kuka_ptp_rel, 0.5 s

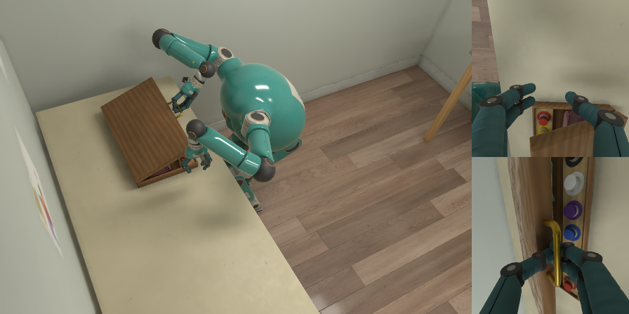R joints 150 44 -65 130 84 -104 -71, 416 19 158, 66 9 -75, -74 -11 -67, 0, tips 0 -2 143, 12 7 145, -12 5 146. L joints 138 105 -69 110 -63 113 50, 419 368 157, -2 0 -100, 99 13 -2, 46, tips 0 32 145, 12 -31 147, -12 -31 146. Torso joints 242. Base. Camera 724 1379 1554, -27 -57 -78, -94 34 8

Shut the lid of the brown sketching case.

R: PTP_REL {A1 -2.41, A2 -4.92, A3 -11.15, A4 9.82, A5 -8.08, A6 3.48, A7 14.85}
R: GRIP(0.3)
R: SET_thumb({thumb_x 0.0, thumb_y 14.6, thumb_z -7.3})
R: SET_index({index_x 0.0, index_y -11.5, index_z -5.2})
R: SET_middle({middle_x 0.0, middle_y -11.4, middle_z -5.2})
L: GRIP(45.9)
